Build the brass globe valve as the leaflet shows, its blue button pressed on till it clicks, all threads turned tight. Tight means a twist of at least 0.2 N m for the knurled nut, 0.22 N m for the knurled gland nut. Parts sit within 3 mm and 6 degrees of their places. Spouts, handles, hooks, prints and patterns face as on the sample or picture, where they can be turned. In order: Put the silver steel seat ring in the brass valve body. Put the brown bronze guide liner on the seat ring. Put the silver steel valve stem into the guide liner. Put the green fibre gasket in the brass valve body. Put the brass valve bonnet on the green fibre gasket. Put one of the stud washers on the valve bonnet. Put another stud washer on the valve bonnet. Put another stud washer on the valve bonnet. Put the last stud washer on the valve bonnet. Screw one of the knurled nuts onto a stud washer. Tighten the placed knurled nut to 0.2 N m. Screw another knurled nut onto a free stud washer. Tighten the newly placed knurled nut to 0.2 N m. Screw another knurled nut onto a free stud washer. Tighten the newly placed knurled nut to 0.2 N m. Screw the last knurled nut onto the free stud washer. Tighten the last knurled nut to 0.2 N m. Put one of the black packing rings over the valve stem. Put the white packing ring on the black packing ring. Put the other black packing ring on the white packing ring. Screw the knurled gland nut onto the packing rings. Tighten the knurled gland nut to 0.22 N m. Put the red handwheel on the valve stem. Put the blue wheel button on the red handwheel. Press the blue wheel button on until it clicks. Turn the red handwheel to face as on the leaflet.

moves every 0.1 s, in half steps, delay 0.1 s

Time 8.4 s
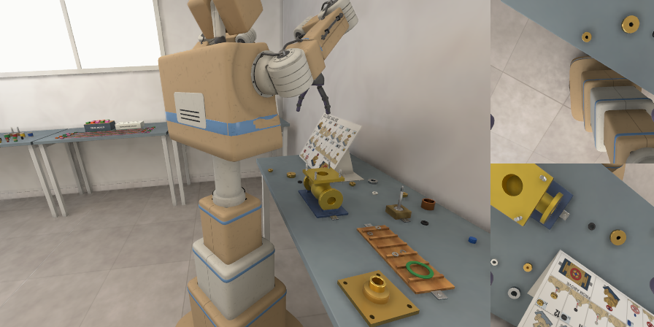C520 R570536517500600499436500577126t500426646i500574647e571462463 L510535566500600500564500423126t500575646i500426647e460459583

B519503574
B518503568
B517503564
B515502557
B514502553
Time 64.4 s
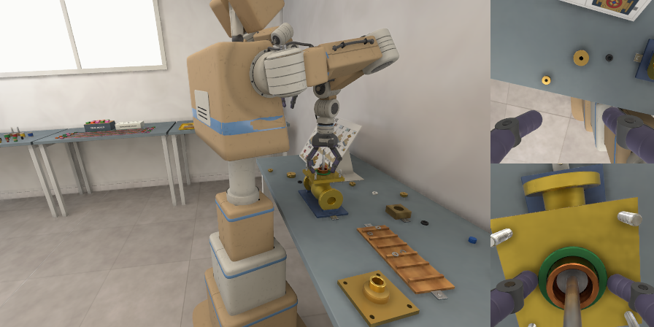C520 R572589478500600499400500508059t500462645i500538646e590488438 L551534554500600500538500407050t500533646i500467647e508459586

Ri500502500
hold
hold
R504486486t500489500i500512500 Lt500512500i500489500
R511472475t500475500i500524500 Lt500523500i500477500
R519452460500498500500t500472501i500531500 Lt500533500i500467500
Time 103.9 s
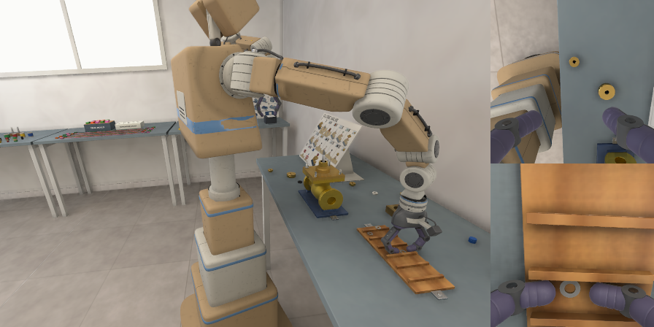C520 R607623399500600500401500489025t500479630i500520631e569514386 L528545567500600500599500513050t500533646i500467647e487460599

hold
Ri500495500
Rt500503500i500495500
Ri500495500
Rt500502500i500495500
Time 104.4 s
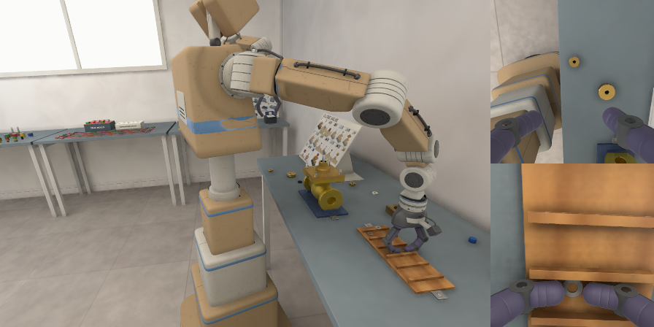C520 R607623399500600500401500489012t500486630i500515631e569514386 L528545567500600500599500513050t500533646i500467647e487460599

Rt500499499i500499499
Rt500501498i500496497
Rt500503497i500493496
Rt500504497i500493496
Rt500505497i500492496
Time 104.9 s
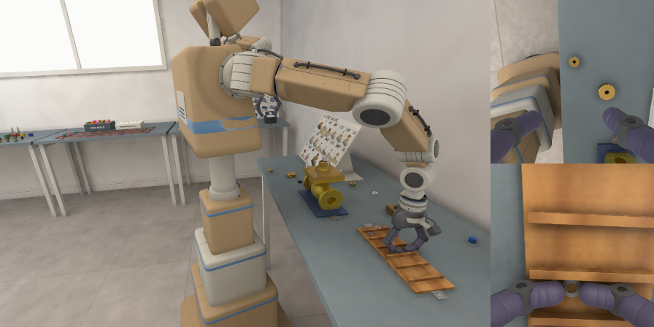C520 R607623399500600500401500489010t500486630i500513630e569514386 L528545567500600500599500513050t500533646i500467647e487460599

hold
hold
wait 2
R496496504
R495496506
hold
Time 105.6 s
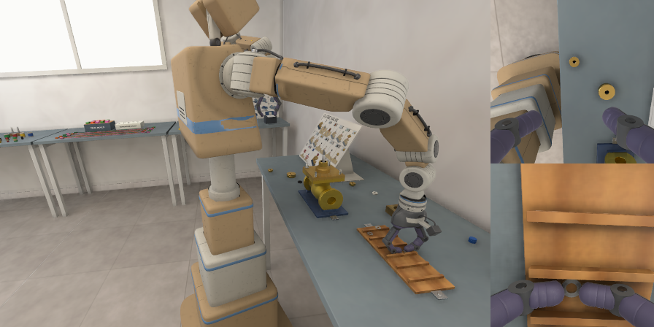C520 R607623399500600500401500489010t500486630i500513630e569514386 L528545567500600500599500513050t500533646i500467647e487460599

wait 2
R498496504
R497494506
R495492506
R495488508
R493474509
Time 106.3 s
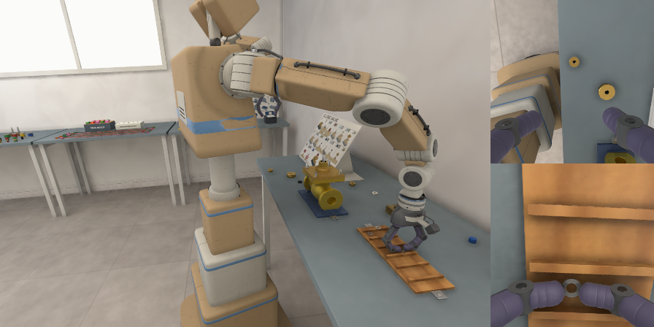C520 R607622400500600500401500489010t500486630i500513630e569513386 L528545567500600500599500513050t500533646i500467647e487460599

R488460515
R472452535500498500500
R457450560
R446448572
R443446580500498502500
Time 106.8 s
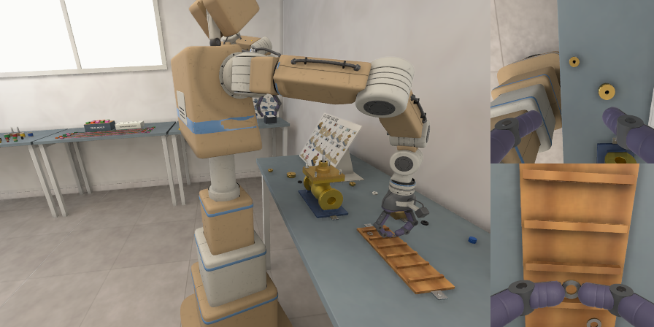C520 R602613408501600500401500488009t500486629i500512630e568507382 L528545567500600500599500513050t500533646i500467647e487460599

R443446582500496502500
R443446582e518474534
R441446582
R441444582500498502500
R441446580
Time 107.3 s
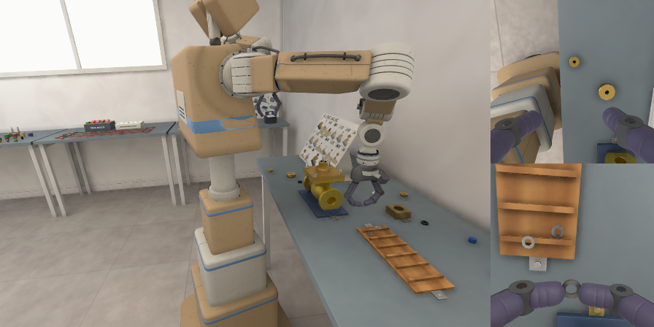C520 R587599429501600500401501486009t500486629i500512630e571500387 L528545567500600500599500513050t500533646i500467647e487459599

R441446582500498502500
R443446580500498500500e518468570
R441446582500496500500e515450584
R443448580e508448587
R443450578500498502500e500444589
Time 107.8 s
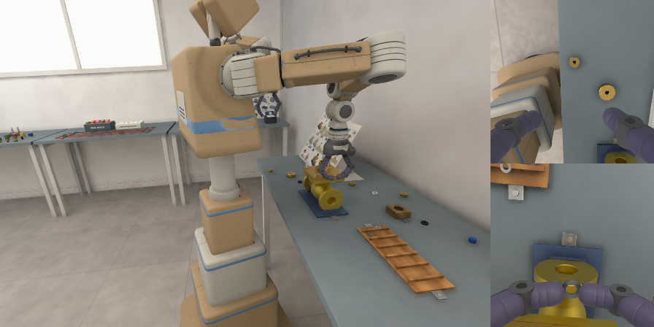C520 R572586451501600499401501483009t500486629i500512630e576492404 L528545567500600500599500513050t500533646i500467647e487460599

R453466563e496460574
R465484546
R479508524502498502500
R491522509
R498518502
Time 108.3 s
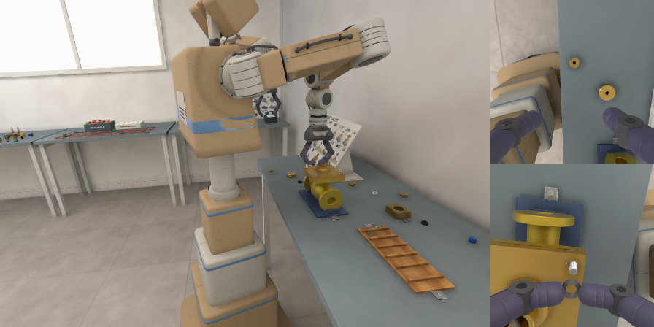C520 R562579466500600499402500482009t500486629i500512630e575485421 L528545567500600500599500513050t500533646i500467647e487460599

R498506498
hold
hold
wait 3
R498498496
hold
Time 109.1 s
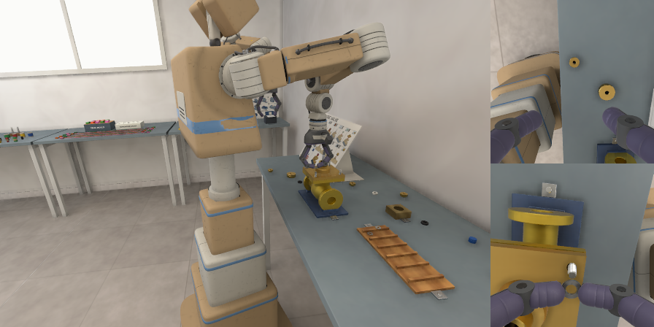C520 R562582466500600500402500482009t500486629i500512630e576487422 L528545567500600500599500513050t500533646i500467647e487460599

R498498498
hold
hold
R498508496
R499516494
R499512494
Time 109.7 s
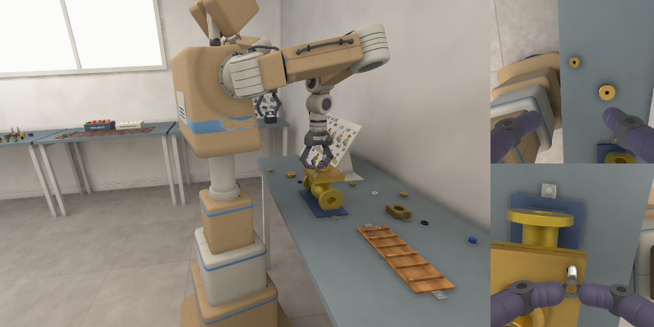C520 R562583466500600500402500482009t500486629i500512630e576487421 L528545567500600500599500513050t500533646i500467647e487460599

hold
hold
R496498500
hold
R498502500
R498506500
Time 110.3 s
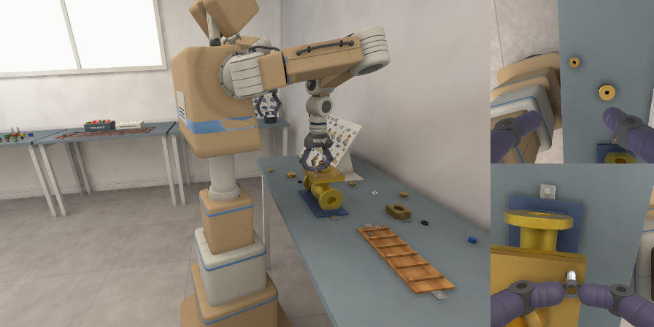C520 R562585465500600500402500482009t500486629i500512630e576489421 L528545567500600500599500513050t500533646i500467647e487460599

R498508498
R498510498
R496514498
R496518500
R498514500
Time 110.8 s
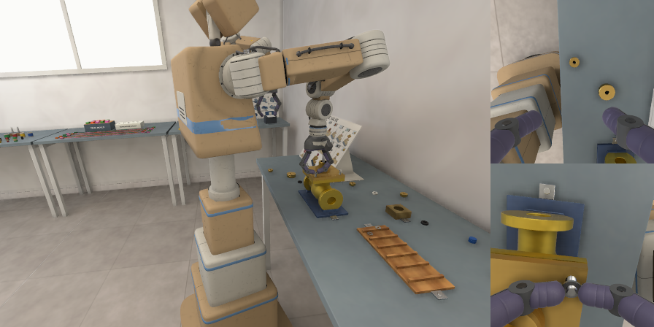C520 R562588465500600500402500482009t500486629i500512630e576491422 L528545567500600500599500513050t500533646i500467647e487460599

R498510500
hold
hold
hold
hold
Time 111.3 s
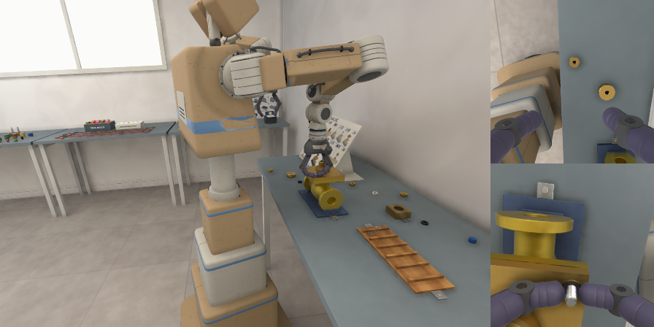C520 R562590465500600500402500482009t500486629i500512630e576493422 L528545567500600500599500513050t500533646i500467647e487460599

Rt500503499i500496499
Rt500500501i500499500
Rt500498500i500502500
Rt500496500i500504500
hold
hold
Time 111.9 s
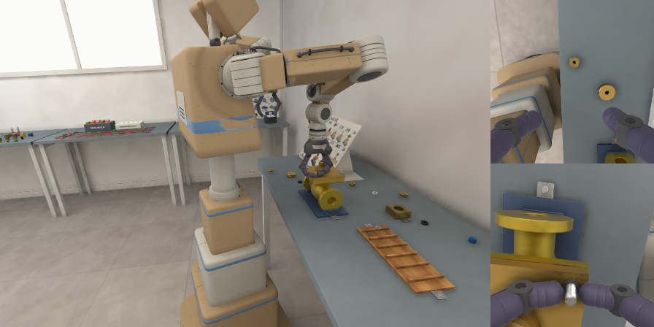C520 R562590465500600500402500482012t500485629i500513630e576493422 L528545567500600500599500513050t500533646i500467647e487460599

hold
Rt500499500
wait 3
R500486496
R505474492t500497500i500504500
R516482482500502500500
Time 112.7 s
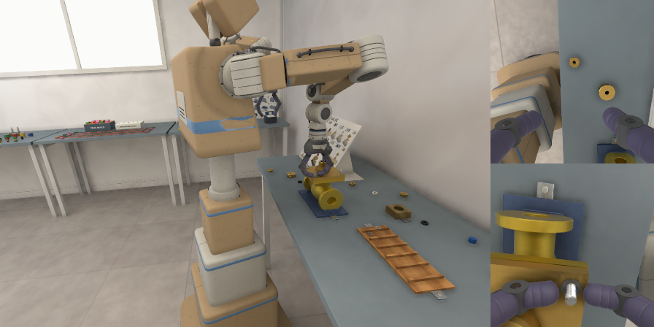C520 R562590465500600500402500482017t500482629i500516630e576493422 L528545567500600500599500513050t500533646i500467647e487460599

R530498467500506500500i500504500
R546516451500508500500t500499501
R557528440500508500500e500510442
R564534435500510498500
R568534433500510498500
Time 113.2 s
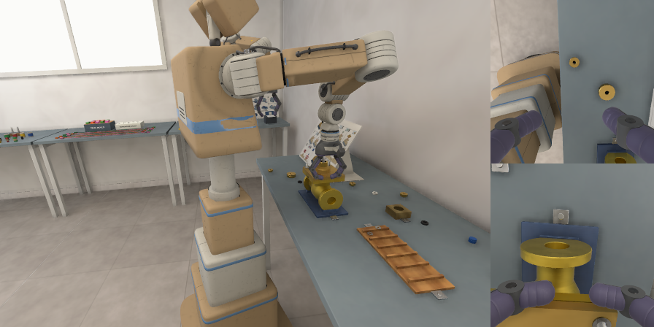C520 R571591456499600500401499486025t500479630i500520630e576492411 L528545567500600500599500513050t500533646i500467647e487460599

R566534433500510500500
R564532433500510498500
R566532435500510498500
R566534435500512498500e493536469
R559530440500510498500
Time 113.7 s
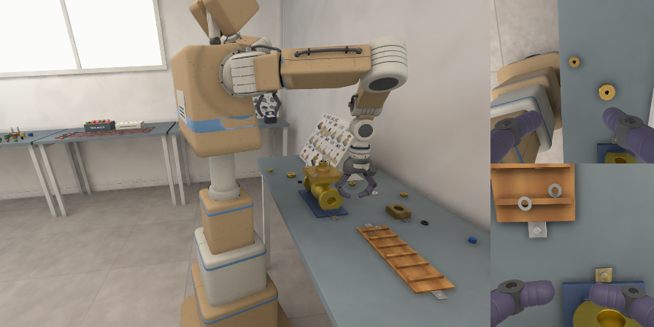C520 R590601438499600500400499496025t500479630i500520630e575498398 L528545567500600500599500513050t500533646i500467647e487459599

R550526445500508498500
R539518460500506498500
R525512475500504498500
R509504489
hold
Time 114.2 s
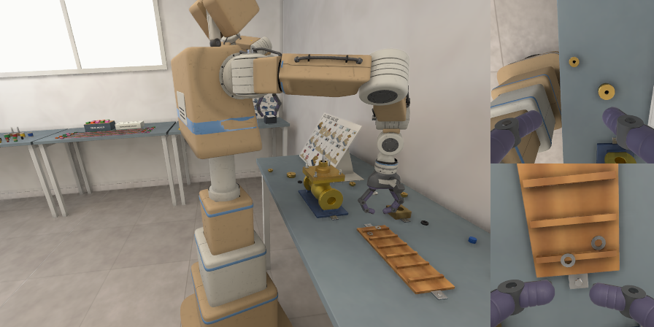C520 R602607426500600500400500502025t500479630i500520630e573504394 L528545567500600500599500514050t500533646i500467647e487460599

hold
hold
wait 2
R498496504
hold
hold
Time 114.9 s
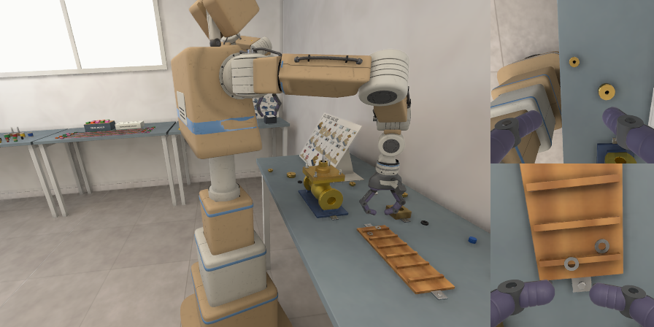C520 R603608426500600500400500503025t500479630i500520630e573504394 L528545567500600500599500513050t500533646i500467647e487460599

R496496500
hold
R498500500
R498514500
R496532500
R496546500
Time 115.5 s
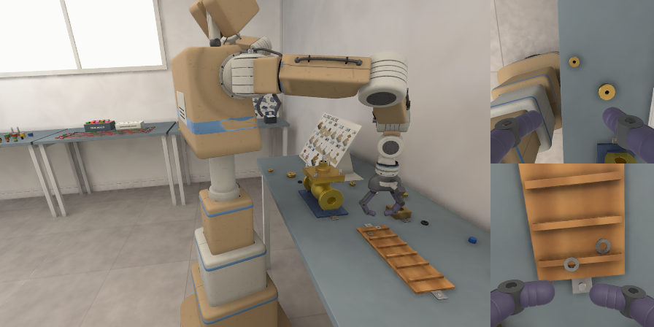C520 R603610426500600500400500503025t500479630i500520630e573505394 L528545567500600500599500513050t500533646i500467647e487460599

R496550500
R496538500
R496522498
R496508500
hold
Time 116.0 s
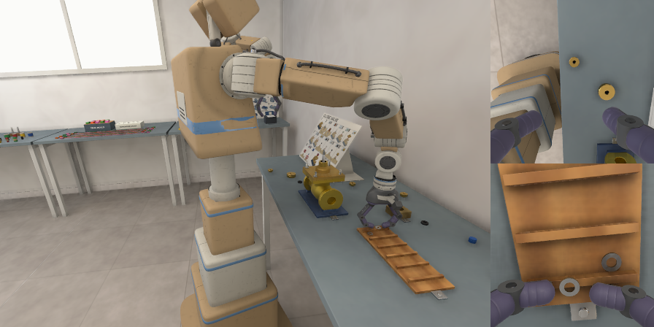C520 R602621426500600500400500503025t500479630i500520630e573512398 L528545567500600500599500513050t500533646i500467647e487460599

hold
Rt500506500i500495501
hold
Rt500505500i500495500
Rt500503500i500495500
R498498500t500502500i500495500
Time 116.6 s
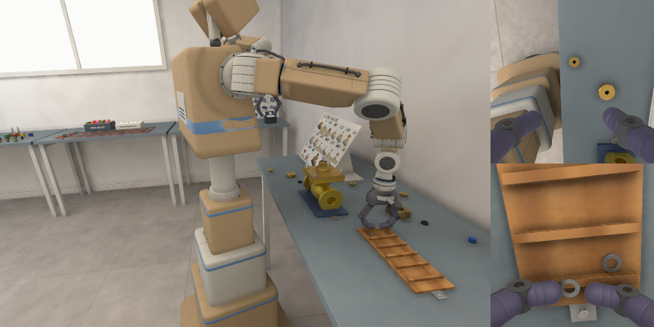C520 R602621426500600500400500503015t500485630i500516631e573512398 L528545567500600500599500513050t500533646i500467647e487460599

Rt500503500i500495500
Rt500503500i500495500
Rt500500499i500497498
Rt500502497i500494496
Rt500504496i500491494
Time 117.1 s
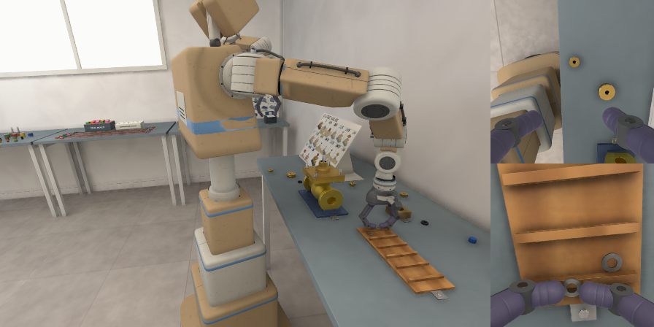C520 R603621426500600500400500503010t500486631i500513632e573512398 L528545567500600500599500513050t500533646i500467647e487460599

Ri500492496
Rt500506497
hold
hold
R496480504
R493460511
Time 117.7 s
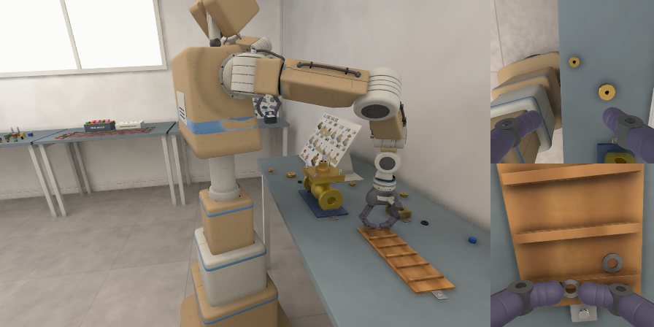C520 R603621426500600500400500503010t500485630i500512631e573512398 L528545567500600500599500513050t500533646i500467647e487460599

R486444533
R476434552498498502500
R470428567498496502500e511460531
R468428573500496500500e512456538
R467426575500496500500
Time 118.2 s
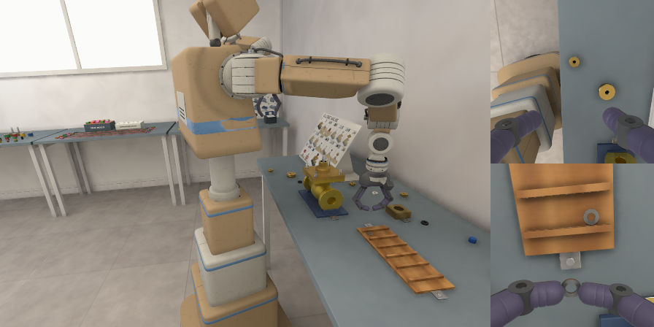C520 R599609434500600500400500502010t500486630i500512631e575504399 L528545567500600500599500513050t500533646i500467647e487460599

R468428573500496502500
R468426573500496502500
R468426573500496502500
R468432569
R471438563500496500500e496456554
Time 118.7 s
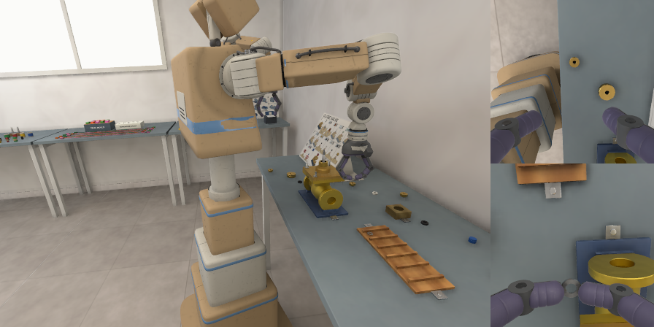C520 R591588456500600500400500498010t500486630i500512631e576493410 L528545567500600500599500513050t500533646i500467647e487460599

R476456552e494460552
R482478538i500491495e495478544
R490504521
R495520508
R496516500502498500500
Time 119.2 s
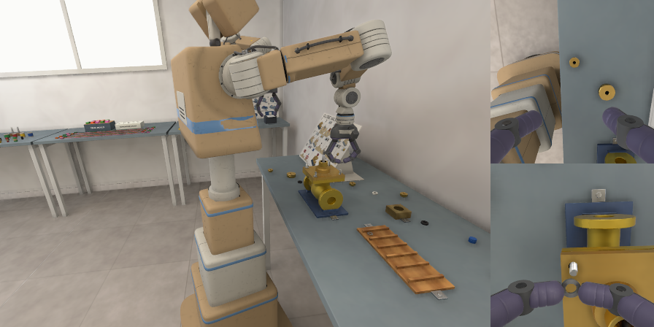C520 R585580468500600499400500496010t500486630i500512631e576486421 L528545567500600500599500513050t500533646i500467647e487460599

hold
hold
R498498498500500500500
hold
hold
R498506498
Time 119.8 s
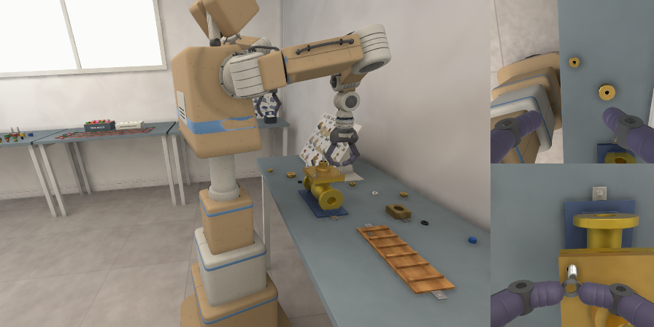C520 R585582468500600500400500495010t500486630i500512631e576488421 L528545567500600500599500513050t500533646i500467647e487460599

R496516496
R496518496
R496514498
R498516500
R498518500
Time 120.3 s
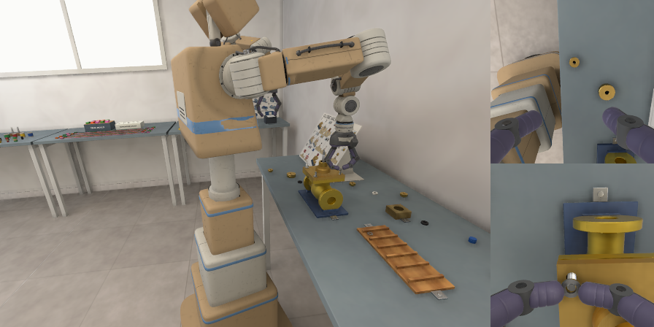C520 R585586468500600500400500495010t500486630i500512631e576490421 L528545567500600500599500513050t500533646i500467647e487460599

R498518498
R498512498
R498506498
hold
hold
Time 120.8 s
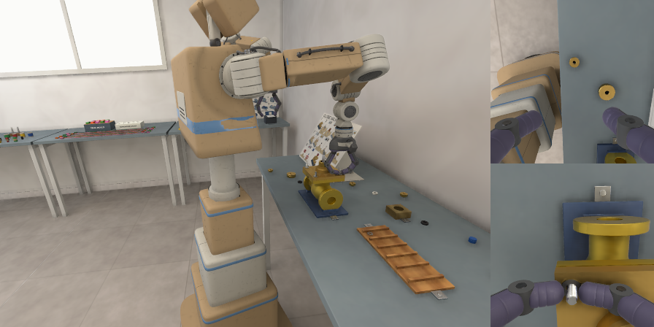C520 R585590468500600500400500495010t500486630i500512631e576493422 L528545567500600500599500513050t500533646i500467647e487460599

hold
hold
hold
R498498496
hold
hold
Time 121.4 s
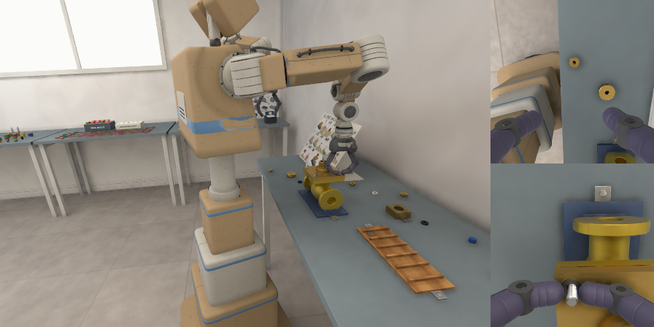C520 R585590468500600500400500495010t500486630i500512631e576493422 L528545567500600500599500513050t500533646i500467647e487460599

hold
Rt500502499i500495497
Rt500499500i500499500
Rt500498500i500502500
Rt500496500i500505500
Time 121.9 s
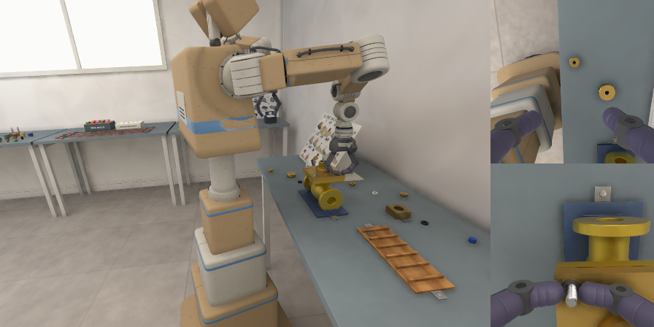C520 R585590468500600500400500495010t500485630i500512631e576493422 L528545567500600500599500513050t500533646i500467647e487460599

Rt500497500
R496498498i500503500
Ri500502500
hold
hold
hold
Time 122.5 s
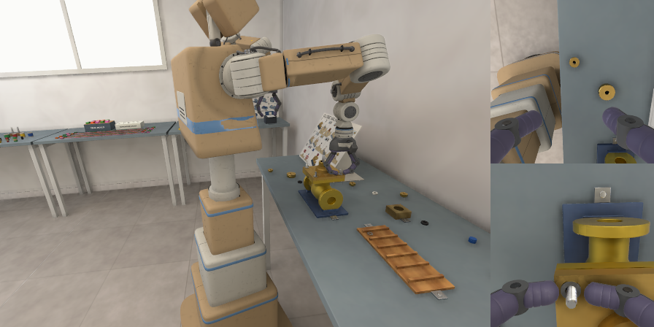C520 R585590467500600500400500495018t500482630i500517631e576493421 L528545567500600500599500513050t500533646i500467647e487460599

R498484496
R499474490t500497500i500504500
R503484472
R507506455500498500500
R512526433i500501500
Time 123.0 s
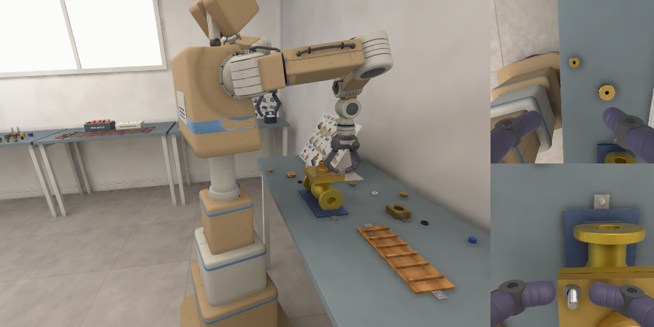C520 R586587465500600500400500495023t500480630i500520631e576491418 L528545567500600500599500513050t500533646i500467647e487460599

R516538415500496500500
R516544409500496500500
R517546405e493520437
R517546405500496500500e489524438
R516544409e485534438
